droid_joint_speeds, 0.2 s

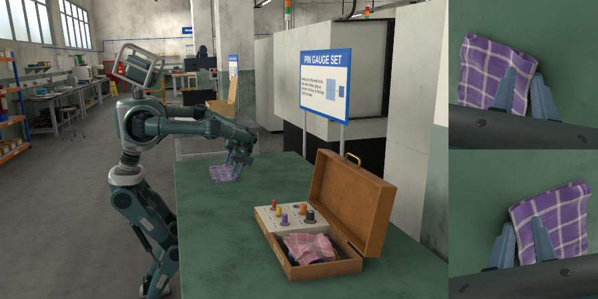R joints 86 13 -111 58 -64 88 -51, 487 -101 27, -41 1 -91, -91 -2 41, 22. L joints 84 16 -105 58 -71 92 -50, 489 117 28, -42 1 -91, 91 0 -42, 22. Torso joints 369. Base. Camera 185 -1831 634, 14 96 -26, 99 -15 -5

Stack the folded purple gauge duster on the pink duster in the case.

[0.22, 0.16, 0.02, 0.40, -0.11, -0.16, 0.22, 0.80, 0.20, 0.16, 0.03, 0.39, -0.11, -0.13, 0.22, 0.80, 0.000, 0.000, 0.000, 0.00]
